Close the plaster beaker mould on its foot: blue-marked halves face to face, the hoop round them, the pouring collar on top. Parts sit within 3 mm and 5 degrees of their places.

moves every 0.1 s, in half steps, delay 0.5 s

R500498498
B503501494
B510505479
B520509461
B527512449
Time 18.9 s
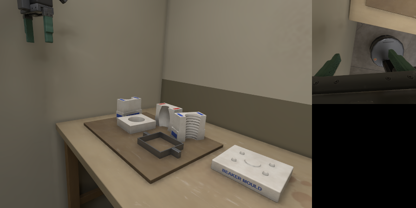C514 R405491403500600500584500446110e409412312

B528513446
B524512452
B516508467
R499496492 B507503486
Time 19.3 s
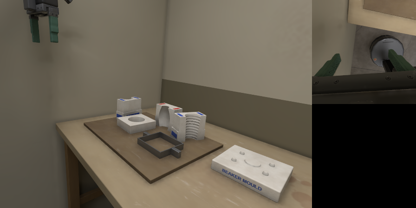C514 R414490407500600500581500441110e413412317

hold
hold
hold
hold
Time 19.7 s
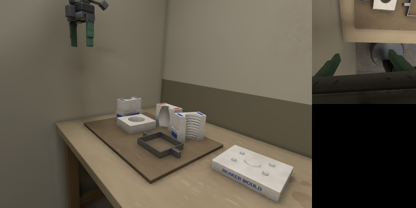C514 R438491417500600500572500431110e424412327

hold
hold
R509498506500500500460
R521500518500500500460
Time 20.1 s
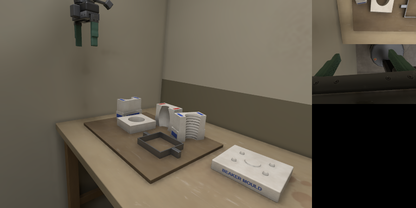C514 R438491416500600500572500430110e424412327

R539502533500498500460
R553504546500496500500
R568508559500496500500
R577516567502494500460
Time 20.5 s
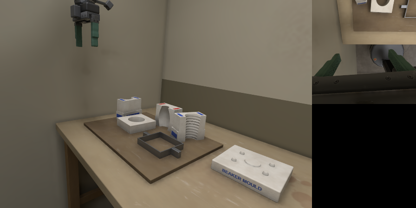C514 R439490417500600500572500430110e424412328

R579526569502494500467
R575534567
R570548562500498498500
R563562554
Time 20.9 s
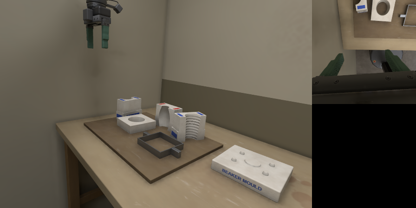C514 R450492427500600499573500432073e429418339

R551578544
R539590533
R523600518
R511602508
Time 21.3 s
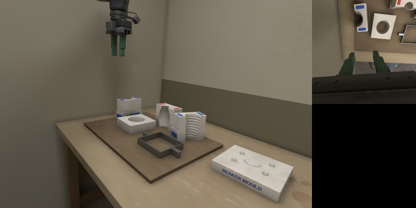C514 R466499442500600499575500434040e437432355

R502592500
R500580498502500500500
R501558496
R501536496
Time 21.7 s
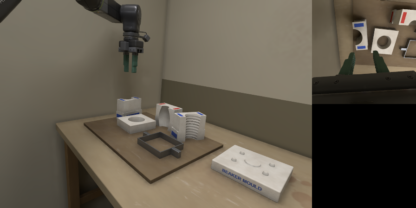C514 R475519450500600499576500435040e442445365

R499514496
R498504498
hold
hold
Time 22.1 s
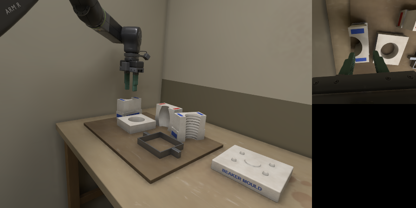C514 R475537451500600500576500435040e443450368

hold
hold
R501496496
R501494494
hold
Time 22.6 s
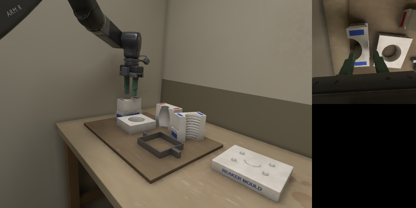C514 R475539451500600500576500435040e443450369

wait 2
R502506500
R504516503
R506528503
R506536501
R502538500
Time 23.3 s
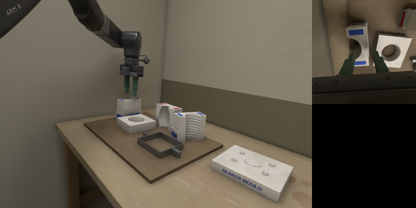C514 R475538450500600500576500435040e443450368

R500534498
R500526498
R500518498
hold
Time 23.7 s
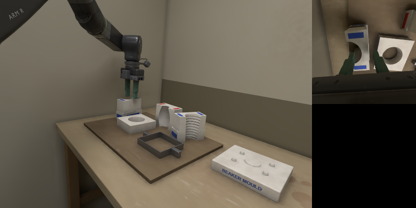C514 R476544451500600500576500435040e443453370

R499502496
R501498496500500500460
R500498498
hold
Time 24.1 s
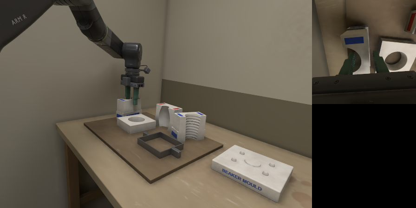C514 R476551452500600500576500435040e444456372

hold
hold
hold
hold
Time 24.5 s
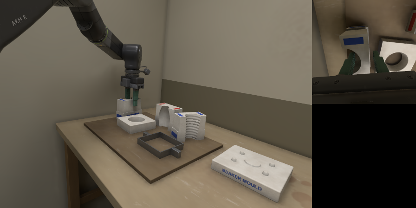C514 R476551452500600500576500435040e444456372

hold
R500484498
R501466496
R501438496
R501414494
R513400484
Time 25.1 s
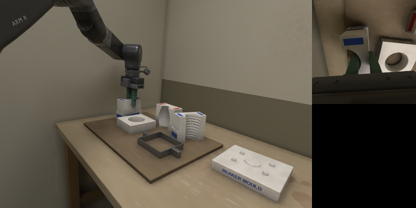C514 R476551452500600500576500435021e444456372

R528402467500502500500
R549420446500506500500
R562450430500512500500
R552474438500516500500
